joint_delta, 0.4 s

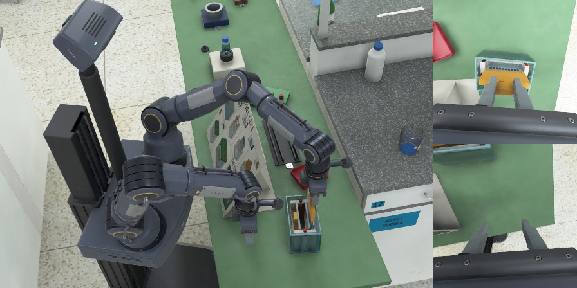R joints -11 25 6 110 -26 55 22, 411 -138 170, 0 1 -100, 21 -98 -1, 57. L joints -15 61 27 50 -40 85 -129, 591 -8 203, 0 0 -100, 21 -98 0, 27. Torso joints 576. Base. Camera 599 -989 1537, -19 64 -74, 98 20 -8

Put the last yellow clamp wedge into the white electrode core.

L513516493531494455511494 B500500500
